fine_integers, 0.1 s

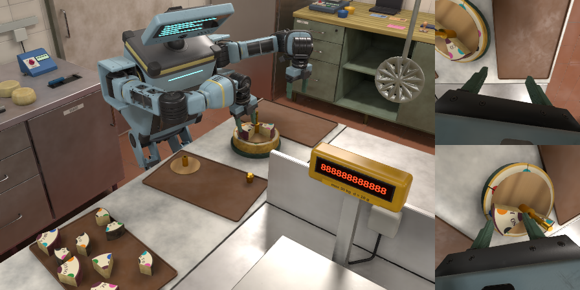R 383 139 120, 2 21 -98, 7 98 21, 61. L 427 384 212, 0 0 -100, 1 100 0, 81. Base. Camera 1514 -895 1003, -66 52 -54, 62 79 -1
38296,13909,11950,1170,31102,3241,6147,42729,38375,21178,-203,-31407,69,8145,0,0,0

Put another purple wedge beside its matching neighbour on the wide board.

38310,13672,12197,1172,31103,3234,6147,42725,38393,21170,-203,-31407,71,8144,1,-3,-2
